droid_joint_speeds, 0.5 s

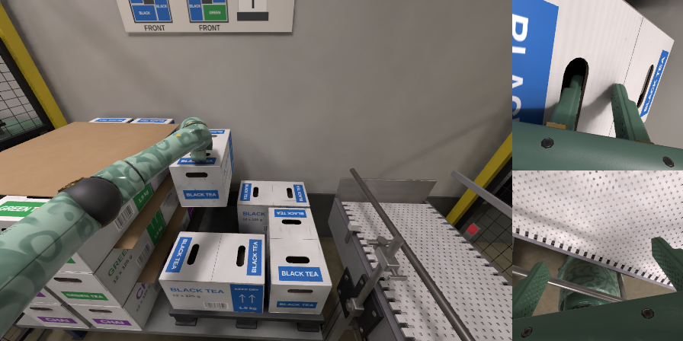R joints 65 144 -43 137 -80 90 -163, 274 -448 645, 0 1 -100, -65 -76 0, 110. L joints 94 32 -59 51 47 -74 -25, 838 429 546, 65 41 -64, 62 20 76, 32. Torso joints 129. Base. Head 17 33. Camera 259 27 896, 80 25 -55, 29 -96 0

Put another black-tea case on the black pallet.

[0.03, 0.02, 0.01, -0.01, 0.01, 0.03, -0.03, 0.00, -0.25, -0.09, -0.19, -0.24, -0.30, 0.45, 0.20, 0.75, -0.007, 0.000, 0.000, 0.000, 0.00, 0.00]
